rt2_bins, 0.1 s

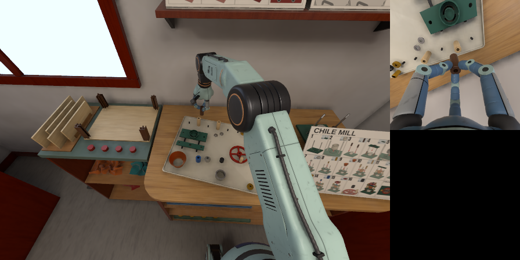R 650 210 153, 9 4 -100, 86 50 9, 16, tips 0 -14 146, 13 8 146, -15 9 146. Base. Camera 46 214 701, 63 3 -77, 5 -100 0

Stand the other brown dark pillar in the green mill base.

0 125 107 135 127 129 130 254 128 129 127 127 127 127 130 128 127 128 128 128
